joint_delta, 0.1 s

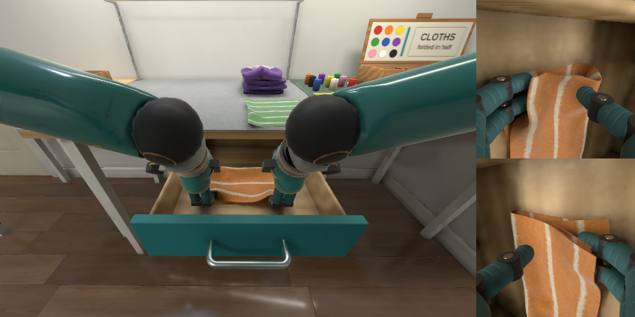R joints 77 44 -87 111 24 -77 -80, 486 -89 701, 55 -1 -84, -84 1 -55, 41, tips 0 -29 146, 12 28 146, -12 28 146. L joints 79 41 -89 109 -155 76 101, 491 73 698, 56 -1 -83, 83 0 56, 42, tips 0 29 145, 12 -29 147, -12 -30 146. Torso joints 427. Base. Head 0 35. Camera 190 0 977, 82 0 -57, 0 -100 0

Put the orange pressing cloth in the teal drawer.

R500501500503500497501501t500500500i500500500m500500500 L501501501502500501500501t500501500i500501499m500499501
